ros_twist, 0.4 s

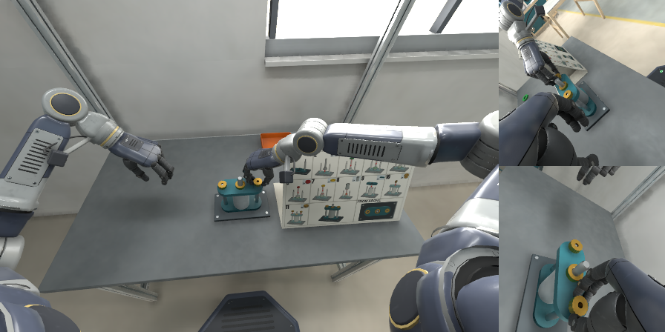R 457 -64 152, 0 0 -100, 42 91 -1, 21, tips 15 29 124, 23 65 125, 6 65 125, -10 43 56, -22 42 51. L 448 229 216, 0 0 -100, 17 99 0, 40, tips 15 -20 124, 23 -74 126, 6 -74 125, -10 -40 66, -21 -39 60. Base. Head -5 50. Camera 111 -6 646, 64 -6 -77, -9 -100 0

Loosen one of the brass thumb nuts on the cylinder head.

right_twist: {linear: {x: 0.001, y: 0.002, z: 0.000}, angular: {x: 0.01, y: 0.02, z: 0.55}}
right_gripper: {position: 0.024}
right_thumb: {thumb_x: 0.000, thumb_y: -0.037, thumb_z: 0.008}
right_index: {index_x: 0.003, index_y: 0.021, index_z: 0.004}
right_middle: {middle_x: 0.000, middle_y: 0.020, middle_z: 0.005}
right_ring: {ring_x: 0.000, ring_y: 0.000, ring_z: 0.000}
right_little: {little_x: 0.000, little_y: 0.000, little_z: 0.000}
left_twist: {linear: {x: 0.000, y: -0.001, z: 0.000}, angular: {x: 0.00, y: 0.00, z: 0.00}}
left_gripper: {position: 0.040}
left_thumb: {thumb_x: 0.000, thumb_y: 0.000, thumb_z: 0.000}
left_index: {index_x: 0.000, index_y: 0.000, index_z: 0.000}
left_middle: {middle_x: 0.000, middle_y: 0.000, middle_z: 0.000}
left_ring: {ring_x: 0.000, ring_y: 0.000, ring_z: 0.000}
left_little: {little_x: 0.000, little_y: 0.000, little_z: 0.000}
cmd_vel: {linear: {x: 0.000, y: 0.000}, angular: {z: 0.000}}
head: {pan: 0.00, tilt: 0.00}
